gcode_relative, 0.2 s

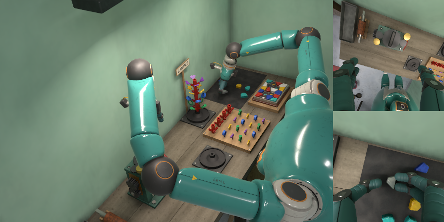R 440 -555 28, 28 -6 -96, 2 -100 7, 24, tips 0 -22 130, 12 20 131, -12 20 131. L 500 78 308, 0 0 -100, 0 -100 0, 126, tips 0 75 145, 12 -74 147, -12 -74 147. Base. Camera 78 821 1080, 34 -70 -63, -93 -34 -13

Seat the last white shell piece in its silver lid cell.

T1 G91 G1 X-5.5 Y-4.1 Z-5.4 A3.2 B8.5 C-12.0 S26.9
T1 M100 (thumb) 0.0 0.9 -0.7
